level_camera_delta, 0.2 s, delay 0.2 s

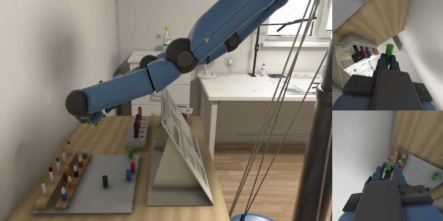R -225 347 966, -75 63 -20, 58 77 26, 34. L -254 372 943, -4 49 87, -75 -59 30, 16. Base. Camera 1345, 0 35 94, 100 -1 0

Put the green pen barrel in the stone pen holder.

R499501499500500500466 L500500500500500500484 B500500500
